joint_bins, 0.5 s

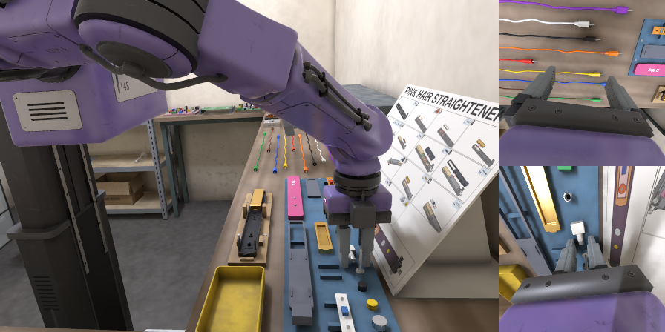R joints 92 34 59 86 74 72 -62, 536 -186 21, 0 -1 -100, 100 5 0, 24. L joints 101 84 67 115 58 83 -1, 456 386 121, 16 -2 -99, -15 -99 0, 94. Torso joints 780. Base. Camera 423 -661 348, -10 94 -32, 99 9 -7

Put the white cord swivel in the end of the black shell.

138 133 128 139 128 135 128 0 128 128 128 128 128 128 128 255 128 128 128 128
